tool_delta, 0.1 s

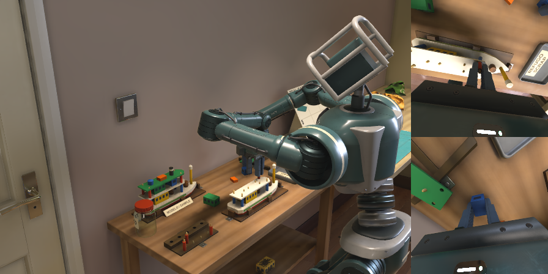R 161 795 1664, 0 100 0, 40 0 -92, 26. L 189 712 1461, -1 100 0, 68 0 73, 9. Base. Camera 817, -1 36 93, 100 2 0

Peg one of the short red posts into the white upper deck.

R500500501500500500475 L503499504501500500491 B500500500
